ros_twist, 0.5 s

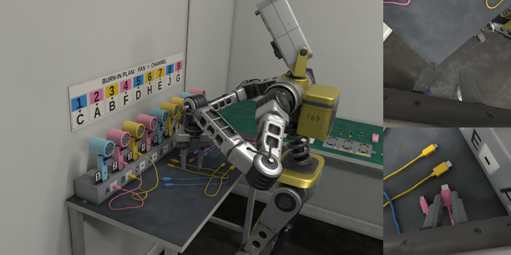R 492 16 29, 12 48 -87, 97 -23 0, 16. L 232 435 232, 0 0 -100, -80 -61 0, 42. Base. Camera -254 1376 808, 43 -82 -39, -87 -49 6

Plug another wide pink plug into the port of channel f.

right_twist: {linear: {x: 0.013, y: -0.104, z: 0.052}, angular: {x: 0.02, y: -0.01, z: -0.68}}
right_gripper: {position: 0.000}
left_twist: {linear: {x: 0.000, y: 0.000, z: 0.000}, angular: {x: 0.00, y: 0.00, z: 0.00}}
left_gripper: {position: 0.042}
cmd_vel: {linear: {x: 0.000, y: 0.000}, angular: {z: 0.000}}
